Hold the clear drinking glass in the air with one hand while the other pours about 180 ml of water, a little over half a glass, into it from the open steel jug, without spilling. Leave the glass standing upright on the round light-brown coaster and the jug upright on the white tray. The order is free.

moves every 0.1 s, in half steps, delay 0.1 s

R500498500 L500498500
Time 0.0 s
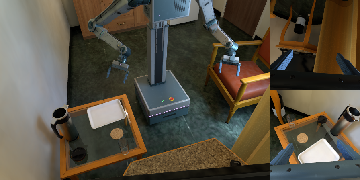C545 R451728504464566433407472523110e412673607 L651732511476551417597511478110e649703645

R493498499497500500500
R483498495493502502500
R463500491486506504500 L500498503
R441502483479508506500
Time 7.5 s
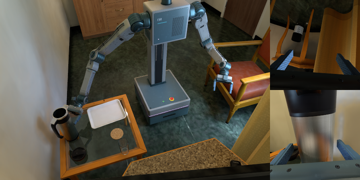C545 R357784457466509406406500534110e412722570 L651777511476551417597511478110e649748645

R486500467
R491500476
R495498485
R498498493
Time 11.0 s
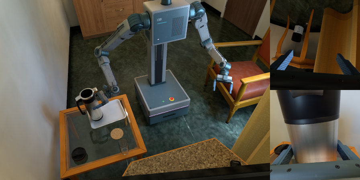C545 R401774494412511453453499588101e419730596 L651777510476551418597510478110e649748645

R583494560495536503500
R573496548495532503500
R559500536495526503500
R541506523495518503500
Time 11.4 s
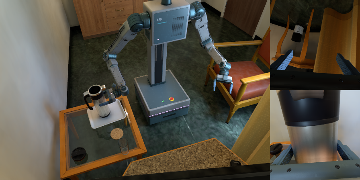C545 R413775503405510470470499595101e434742599 L651777510476551418597510478110e649748645

R525514514497512503500
R512518508497506503500
R505522504
R503520503
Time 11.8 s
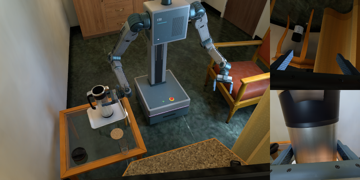C545 R416778504404509475475500597101e440746599 L651777511476551417597510478110e649748645

R500526503
R499530502
R494532500
R492528501
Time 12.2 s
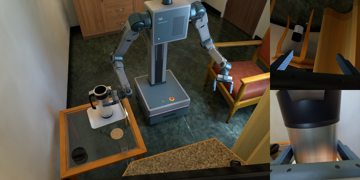C545 R417780504403507475475500597101e443747599 L651778511476551417597511478110e649748645

hold
hold
hold
hold
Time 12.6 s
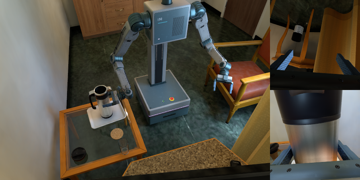C545 R416781504403507475475500597101e443748599 L651778511476551417597511478110e649748645

R496504502
R497494503
R497492503
hold
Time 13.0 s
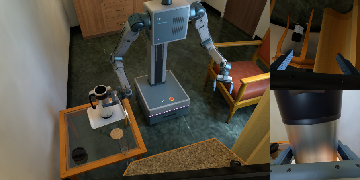C545 R416781504404508475475500597101e442747599 L651778510476551417597511478110e649748645

R499490502
hold
hold
hold
